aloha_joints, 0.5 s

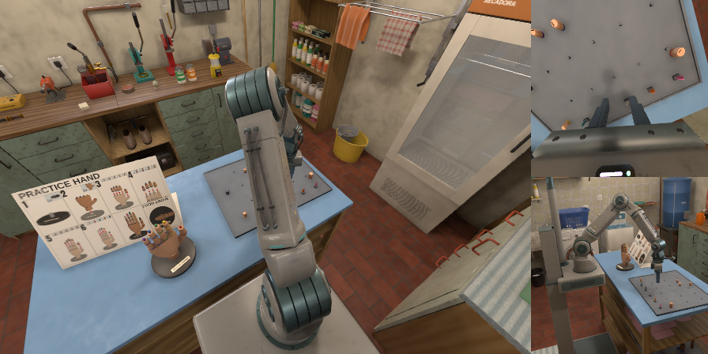R joints 10 41 -31 106 31 42 -34, 474 -277 118, 0 0 -100, -42 -91 0, 37. Torso joints 605. Base. Camera -8 109 776, 58 -35 -74, -51 -86 0
[0.179, 0.714, -0.547, 1.856, 0.544, 0.726, -0.600, 0.34, 0.605, 0.000, 0.000, 0.000]

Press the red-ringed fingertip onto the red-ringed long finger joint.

[0.378, 1.009, -0.643, 1.467, 0.702, 0.896, -0.208, 0.34, 0.605, 0.000, 0.000, 0.000]
